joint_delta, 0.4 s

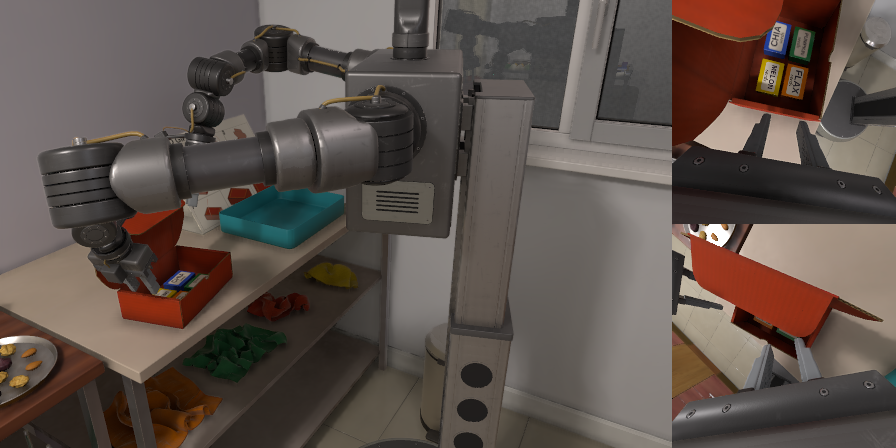R joints 102 20 -104 101 -58 6 -40, 545 -52 214, 10 33 -94, 55 -80 -23, 31. L joints 88 35 -106 90 -51 15 -125, 556 165 109, -3 -45 -89, -100 6 0, 37. Torso joints 821. Base. Camera -33 982 649, 20 -89 -40, -98 -22 -1

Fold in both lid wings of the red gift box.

R524567431443522606050499 L615431450323376637418493
